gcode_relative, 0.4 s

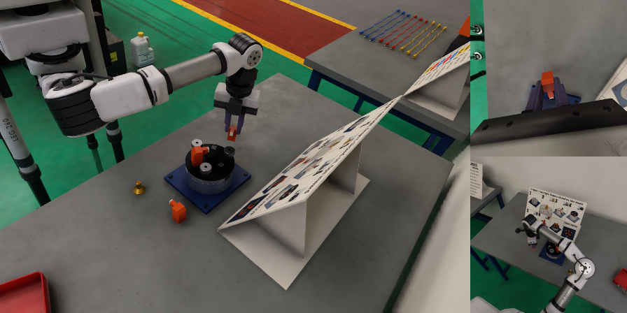R 643 271 920, 0 -1 -100, 82 57 0, 21. Base. Camera 1065 -232 1467, -44 55 -71, 70 70 12

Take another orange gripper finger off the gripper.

G91 G1 X-0.4 Y0.6 Z-25.8 A0.3 B0.3 C0.0 S37.8
